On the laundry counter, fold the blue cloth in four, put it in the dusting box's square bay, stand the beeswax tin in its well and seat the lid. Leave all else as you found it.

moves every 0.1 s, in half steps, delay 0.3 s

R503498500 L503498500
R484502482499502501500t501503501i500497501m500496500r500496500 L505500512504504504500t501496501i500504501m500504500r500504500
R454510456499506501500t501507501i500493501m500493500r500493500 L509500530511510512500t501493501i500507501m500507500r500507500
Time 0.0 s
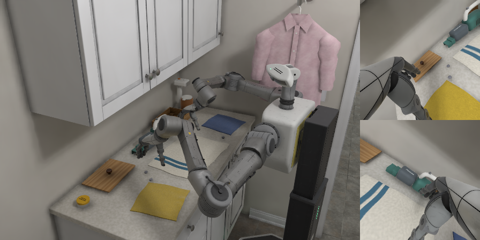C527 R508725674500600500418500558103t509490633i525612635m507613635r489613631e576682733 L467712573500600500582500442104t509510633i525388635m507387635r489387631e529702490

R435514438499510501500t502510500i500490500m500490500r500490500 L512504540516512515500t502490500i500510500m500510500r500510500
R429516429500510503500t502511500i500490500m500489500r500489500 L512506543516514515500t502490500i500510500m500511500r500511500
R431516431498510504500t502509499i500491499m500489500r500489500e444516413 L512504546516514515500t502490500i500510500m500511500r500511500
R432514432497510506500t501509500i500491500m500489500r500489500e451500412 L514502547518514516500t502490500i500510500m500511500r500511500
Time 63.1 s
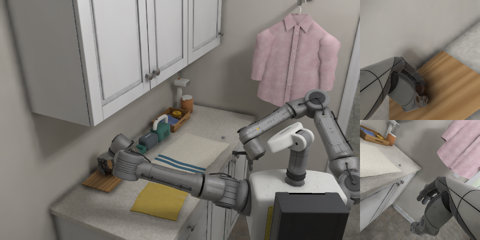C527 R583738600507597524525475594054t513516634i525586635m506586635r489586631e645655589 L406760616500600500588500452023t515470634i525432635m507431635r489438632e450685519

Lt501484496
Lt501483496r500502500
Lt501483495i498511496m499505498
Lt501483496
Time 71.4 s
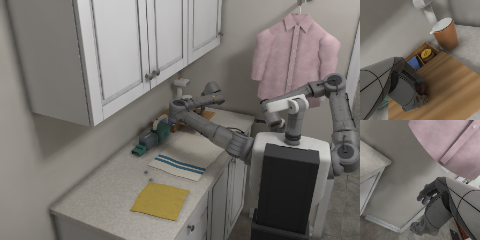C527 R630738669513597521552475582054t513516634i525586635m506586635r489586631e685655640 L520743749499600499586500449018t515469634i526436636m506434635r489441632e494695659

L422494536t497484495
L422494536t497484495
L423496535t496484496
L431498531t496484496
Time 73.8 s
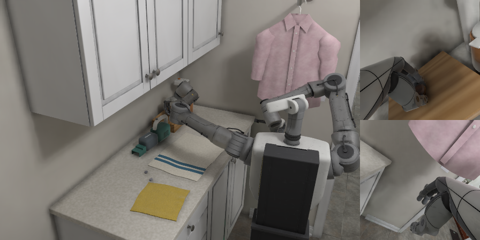C527 R630737669513597521552475582054t513516634i525586635m506586635r489586631e686655640 L482749768499600502586501449018t515469634i526435636m507433635r489441632e497700663

L501496499t497485496
Lt497485496
Lt497485496
Lt497485496
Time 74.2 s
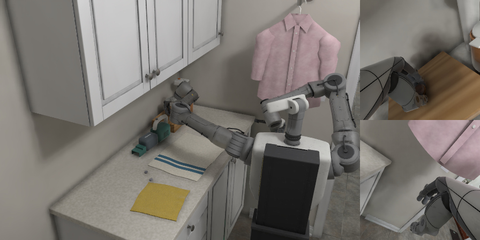C527 R630738669513597521552475582054t513516634i525586635m506586635r489586631e685655640 L482749768500600502586501449019t515469634i525436636m507433635r489441632e497701663

L502496496t497485496
Lt497485496
L502498496t498492498i499506498m500502499
Lt500501500i500501500m500501500
Li500499500m500499500r500499500
Lt500501500
Lt500501500i500499500m500498500r500498500
Li500499500r500498500
Lt499505500i499494500m500494500r500494500
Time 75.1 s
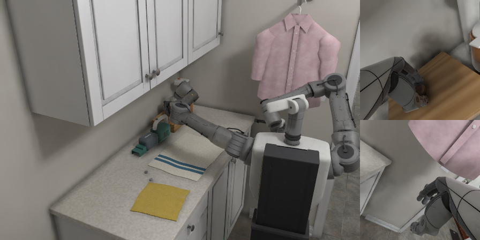C527 R630737669513597521552475582054t513516634i525586635m506586635r489586631e685655640 L482749768500600502586501449022t515471634i525434636m507432635r489440632e497700663

Lt498510500i500486499m500489499r500491500
Lt498514500i500482499m499485499r500486500
Lt498513500i500488499m499492500r500490500
Lt498511500i500497500r500489500
Lm500501501
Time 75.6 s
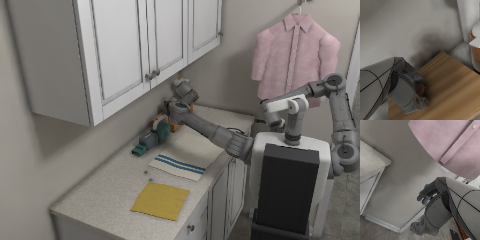C527 R630737669513597521552475582054t513516634i525586635m506586635r489586631e685655640 L482749768500600502586501450045t514480634i525419635m507419635r489427632e497700663

Lt499504500m500501500
Lt500498500
Lt501493500i500501500
hold
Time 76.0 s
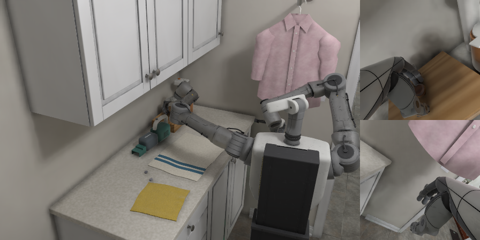C527 R630737669513597521552475582054t513516634i525586635m506586635r489586631e685655640 L482749768500600502586501449053t512488634i525419635m506419635r489419632e497700663

L500486497t501493500
L500466497t500497500m500501500
L504450496t500492500i500505500m500503500
L507444493t501486498i499509499m500505499
L525448485t500499500i500499500m500500501
